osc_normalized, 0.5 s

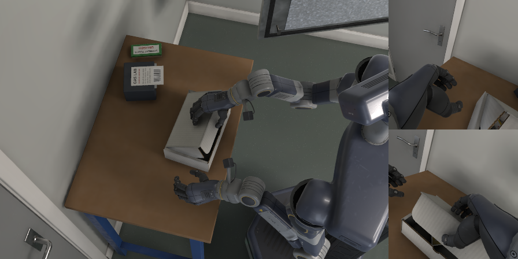R 483 52 1041, 9 30 -95, 89 41 22, 57, tips 16 12 125, 21 84 125, 4 84 125, -12 81 121, -27 82 109. L 457 237 1014, 72 -33 -61, -48 -87 -9, 37, tips 15 -21 124, 21 -73 126, 4 -73 126, -12 -73 122, -27 -75 109. Base. Camera 135 659 2525, 23 -35 -91, -87 -50 -3

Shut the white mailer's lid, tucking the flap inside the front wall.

[-0.016, -0.003, -0.044, 0.038, -0.141, -0.003, 0.18, -0.001, 0.007, -0.006, 0.005, -0.007, 0.000, 0.000, -0.006, -0.005, 0.000, -0.010, 0.000, 0.000, -0.006, 0.000, 0.076, 0.028, 0.020, 0.084, -0.002, -0.213, 0.20, 0.000, 0.000, 0.000, 0.000, 0.000, 0.000, 0.000, 0.000, 0.000, 0.000, 0.000, 0.000, -0.001, -0.006, 0.000, 0.000, 0.000, 0.000]
